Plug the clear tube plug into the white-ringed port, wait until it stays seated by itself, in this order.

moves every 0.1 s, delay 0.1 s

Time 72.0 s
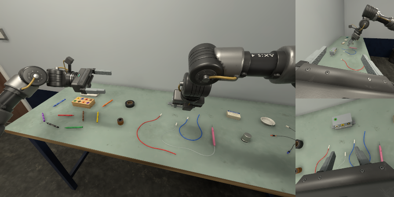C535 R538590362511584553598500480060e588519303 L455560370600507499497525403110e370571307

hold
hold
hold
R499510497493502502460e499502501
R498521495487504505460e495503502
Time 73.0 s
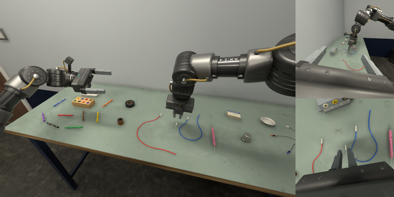C535 R535605360508597523595500469017e575519306 L455560370600507499497525403110e369571307

R499533495484506506500e492526510
R499524497489503504500
R500515499496501502500
R500508499
R500506499
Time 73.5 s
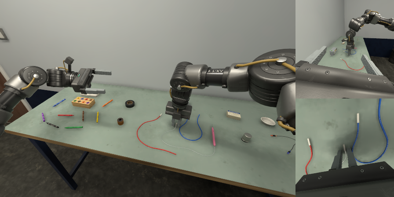C535 R534618358502600505593500463017e571529310 L455560370600507499497525403110e370571307

R500504500
hold
hold
R500502500500500500483
hold
hold
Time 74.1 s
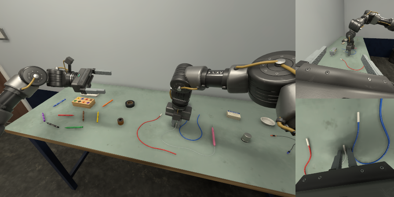C535 R534619358502600505593500463015e571530310 L455560370600507499497525403110e370571307

hold
R500499501
R500484505500500501500
R501467509501499503500
R501459514503498508500
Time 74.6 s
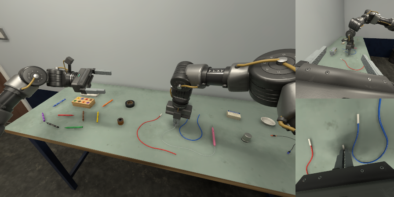C535 R534615359501600505593501463004e571529310 L455560370600507499497525403110e370571307

R501463517504497513500
R501473522505496517500
R501482525505496517500
R501492529505495518500
R501498530506495517500
